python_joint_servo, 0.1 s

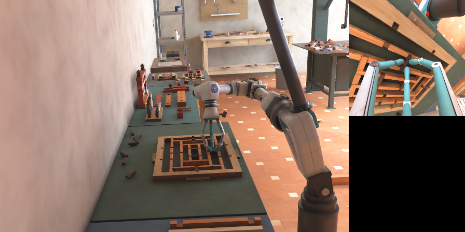R joints 142 87 -114 126 -66 82 128, 424 -234 33, 0 38 -92, -2 92 38, 17, tips 0 -16 200, 12 7 199, -12 7 199. Torso joints 124. Base. Camera 548 1380 710, 3 -96 -29, -100 -1 -6
arm.servo_j([2.483, 1.512, -1.994, 2.191, -1.153, 1.432, 2.226])
arm.gripper.move(0.017)
arm.move_thumb(0.000, -0.016, 0.200)
arm.move_index(0.012, 0.007, 0.199)
arm.move_middle(-0.012, 0.007, 0.199)
torso.move(0.124)
base.move(0.000, 0.000, 0.000)

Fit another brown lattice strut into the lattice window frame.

arm.servo_j([2.496, 1.509, -1.977, 2.185, -1.134, 1.455, 2.234])
arm.gripper.move(0.029)
arm.move_thumb(0.000, -0.021, 0.199)
arm.move_index(0.018, 0.011, 0.200)
arm.move_middle(-0.018, 0.011, 0.200)
